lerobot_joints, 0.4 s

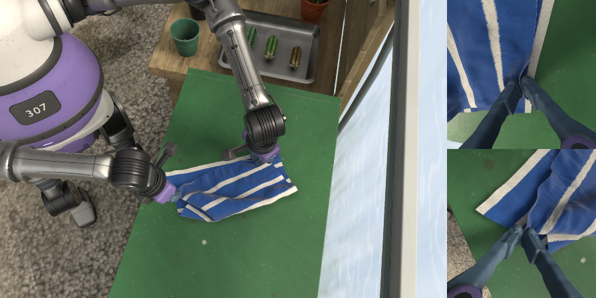R joints 90 -24 -88 30 -83 76 -53, 558 197 1023, 4 29 -96, 96 25 12, 1. L joints -63 142 38 66 121 -76 109, 581 431 1017, -8 9 -99, -99 -12 7, 1. Torso joints 277. Camera 876 136 1886, -37 24 -90, 52 85 1
{"right_j1.pos": 90.4, "right_j2.pos": -23.6, "right_j3.pos": -88.0, "right_j4.pos": 30.4, "right_j5.pos": -83.4, "right_j6.pos": 76.3, "right_j7.pos": -52.7, "right_grip.pos": 1, "left_j1.pos": -62.9, "left_j2.pos": 141.9, "left_j3.pos": 37.6, "left_j4.pos": 65.6, "left_j5.pos": 121.0, "left_j6.pos": -75.8, "left_j7.pos": 109.3, "left_grip.pos": 1, "t1.pos": 276.9}

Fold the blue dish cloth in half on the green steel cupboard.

{"right_j1.pos": 91.6, "right_j2.pos": -21.6, "right_j3.pos": -88.3, "right_j4.pos": 34.9, "right_j5.pos": -84.3, "right_j6.pos": 75.1, "right_j7.pos": -48.6, "right_grip.pos": 0, "left_j1.pos": -61.0, "left_j2.pos": 140.8, "left_j3.pos": 37.6, "left_j4.pos": 67.2, "left_j5.pos": 119.9, "left_j6.pos": -74.8, "left_j7.pos": 108.6, "left_grip.pos": 0, "t1.pos": 276.9}
